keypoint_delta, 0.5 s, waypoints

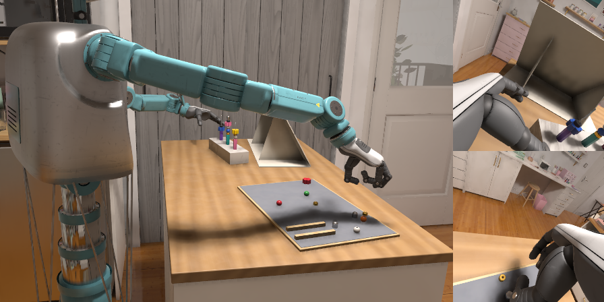R 365 372 1017, 8 98 15, 88 0 -48, 20, tips 17 22 106, 17 71 108, 7 43 74. L -56 368 1757, 48 37 -79, -82 -12 -55, 96, tips 15 12 123, 21 -106 124, 4 -106 125. Base. Camera 463, 0 27 96, 100 -2 0

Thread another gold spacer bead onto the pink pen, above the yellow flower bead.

R503552494497500502504500496t499500500i500500500m500500500 L500500500t500500500 B500500500
